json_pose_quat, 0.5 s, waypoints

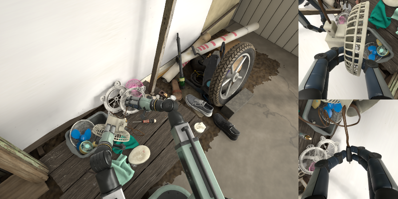R 677 -263 488, 80 36 -48, 35 38 86, 6, tips 0 -11 144, 12 11 146, -12 14 147. L 610 -85 509, 58 -50 -64, -25 64 -73, 0, tips 0 2 143, 12 -12 146, -12 -11 144. Camera 250 83 1340, 36 -43 -82, -68 -72 8
{"right": {"position": [0.677, -0.263, 0.488], "rotation": [0.316, 0.391, 0.767, 0.398], "gripper": 0.006, "thumb": [0.000, -0.011, 0.144], "index": [0.012, 0.011, 0.146], "middle": [-0.012, 0.014, 0.147]}, "left": {"position": [0.610, -0.085, 0.509], "rotation": [0.237, -0.240, 0.873, -0.353], "gripper": 0.000, "thumb": [0.000, 0.002, 0.143], "index": [0.012, -0.012, 0.146], "middle": [-0.012, -0.011, 0.144]}}

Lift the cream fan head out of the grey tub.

{"right": {"position": [0.683, -0.266, 0.496], "rotation": [0.327, 0.378, 0.773, 0.391], "gripper": 0.000, "thumb": [0.000, 0.024, 0.122], "index": [0.012, -0.016, 0.132], "middle": [-0.012, -0.016, 0.132]}, "left": {"position": [0.609, -0.083, 0.510], "rotation": [0.235, -0.237, 0.875, -0.351], "thumb": [0.000, -0.022, 0.126], "index": [0.012, 0.018, 0.127], "middle": [-0.012, 0.004, 0.137]}}
